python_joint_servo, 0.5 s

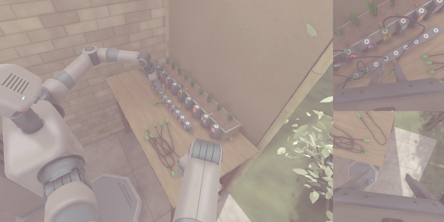R joints -4 115 15 124 -63 84 -143, 406 -445 260, 0 0 -100, 0 -100 0, 128. L joints 93 43 -90 95 -97 72 25, 725 222 137, 33 -16 -93, -47 -88 -2, 31. Torso joints 634. Base. Camera 219 -554 885, 40 56 -73, 81 -59 -1
right.servo_j([-0.077, 2.016, 0.270, 2.157, -1.102, 1.471, -2.502])
right.gripper.move(0.128)
left.servo_j([1.628, 0.756, -1.577, 1.665, -1.701, 1.260, 0.441])
left.gripper.move(0.031)
torso.move(0.634)
base.move(0.000, 0.000, 0.000)

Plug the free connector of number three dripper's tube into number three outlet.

right.servo_j([-0.072, 2.013, 0.268, 2.159, -1.103, 1.472, -2.501])
left.servo_j([1.590, 0.375, -1.754, 1.014, -1.428, 1.832, 0.119])
